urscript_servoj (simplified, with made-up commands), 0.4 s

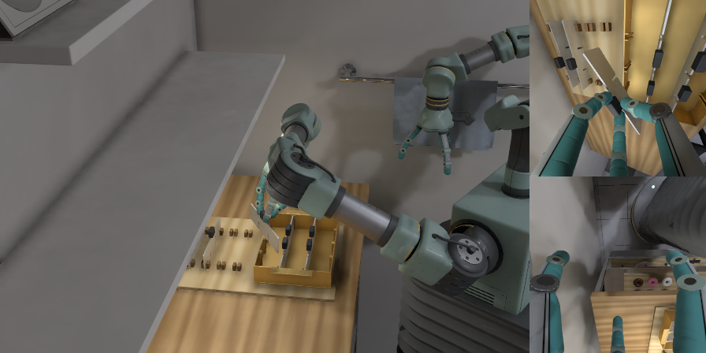R joints -18 144 27 121 -67 77 111, 370 -259 1021, 0 0 -100, 0 100 0, 142, tips 0 -82 147, 71 41 147, -71 41 147. L joints 121 30 -109 95 -124 121 -99, 536 230 1011, 17 34 -93, -41 -83 -38, 19, tips 0 13 147, 18 -7 153, -19 -7 153. Torso joints 251. Base. Camera -451 1290 1911, 60 -64 -48, -74 -67 -3
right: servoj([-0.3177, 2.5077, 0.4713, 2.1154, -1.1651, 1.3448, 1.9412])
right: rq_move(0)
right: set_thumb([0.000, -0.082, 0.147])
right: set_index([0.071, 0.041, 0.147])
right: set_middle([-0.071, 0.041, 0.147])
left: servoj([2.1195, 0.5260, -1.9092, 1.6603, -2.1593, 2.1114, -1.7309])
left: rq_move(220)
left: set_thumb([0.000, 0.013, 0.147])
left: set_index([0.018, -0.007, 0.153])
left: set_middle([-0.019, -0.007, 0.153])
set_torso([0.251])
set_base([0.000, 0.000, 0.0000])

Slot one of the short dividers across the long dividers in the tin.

right: servoj([-0.3166, 2.5074, 0.4713, 2.1160, -1.1649, 1.3451, 1.9412])
left: servoj([2.1076, 0.4621, -1.9202, 1.5720, -2.1242, 2.3300, -1.3286])
left: rq_move(247)
left: set_thumb([0.000, 0.013, 0.146])
left: set_index([0.004, -0.005, 0.149])
left: set_middle([-0.004, -0.004, 0.148])
set_base([0.000, 0.000, 0.0001])
